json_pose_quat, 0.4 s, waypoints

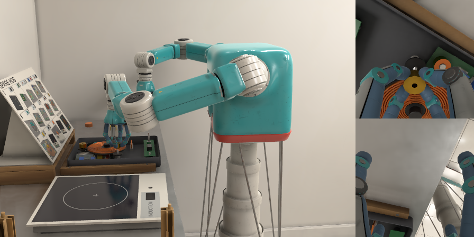R 391 -300 927, -1 1 -100, -93 37 1, 126, tips 0 -73 123, 72 0 123, 0 72 123, -72 0 123. L 458 61 880, 0 2 -100, 15 99 2, 20, tips 0 16 123, 17 0 123, 0 -17 122, -17 0 123. Base. Camera 215 1383 1296, 2 -97 -24, -100 -2 0
{"right": {"position": [0.391, -0.300, 0.927], "rotation": [0.002, 0.563, -0.826, -0.004], "gripper": 0.126, "thumb": [0.000, -0.073, 0.123], "index": [0.072, 0.000, 0.123], "middle": [0.000, 0.072, 0.123], "ring": [-0.072, 0.000, 0.123]}, "left": {"position": [0.458, 0.061, 0.880], "rotation": [0.001, 0.074, 0.997, 0.009], "gripper": 0.020, "thumb": [0.000, 0.016, 0.123], "index": [0.017, 0.000, 0.123], "middle": [0.000, -0.017, 0.122], "ring": [-0.017, 0.000, 0.123]}, "base": [0.000, 0.000, 0.000]}

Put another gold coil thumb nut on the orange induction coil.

{"right": {"position": [0.390, -0.300, 0.927]}, "left": {"position": [0.458, 0.062, 0.870], "rotation": [-0.001, 0.023, 1.000, 0.012], "gripper": 0.005, "thumb": [0.000, -0.002, 0.112], "index": [-0.007, 0.004, 0.109], "middle": [0.000, 0.005, 0.109], "ring": [0.007, 0.004, 0.109]}}
